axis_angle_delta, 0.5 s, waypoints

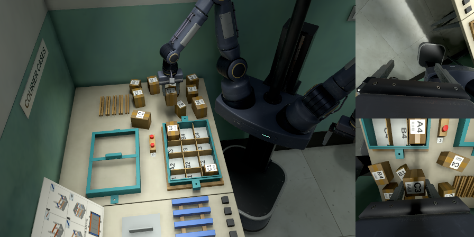R 248 -414 167, -1 0 -100, 70 -71 0, 53. L 288 332 311, 0 0 -100, 0 -100 0, 110. Base. Camera 1108 196 1135, -56 -37 -74, -55 84 0

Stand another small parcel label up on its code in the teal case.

right position: 7.8 19.6 0.0; rotation: 0.09 -0.01 -1.00 4.3; gripper: 5.0
left position: 0.0 0.0 0.0; rotation: -0.68 -0.73 0.00 0.1
base: 0.0 0.0 0.0
